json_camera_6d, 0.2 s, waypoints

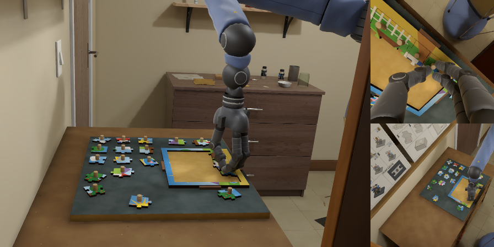R 120 120 1166, -7 95 29, 69 26 -67, 3, tips 0 -12 177, 15 16 179, -15 11 178. Base. Camera 510, 7 -95 -30
{"arm": {"position": [0.120, 0.120, 1.166], "rotation": [0.719, -0.155, 0.678, 0.691, 0.261, -0.674], "gripper": 0.003, "thumb": [0.000, -0.012, 0.177], "index": [0.015, 0.016, 0.179], "middle": [-0.015, 0.011, 0.178]}, "base": [0.000, 0.000, 0.000]}

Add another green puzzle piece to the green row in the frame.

{"arm": {"position": [0.120, 0.123, 1.167], "rotation": [0.721, -0.156, 0.675, 0.689, 0.257, -0.677], "gripper": 0.007, "thumb": [0.000, -0.015, 0.177], "index": [0.015, 0.018, 0.178], "middle": [-0.015, 0.014, 0.178]}, "base": [0.000, 0.000, -0.001]}
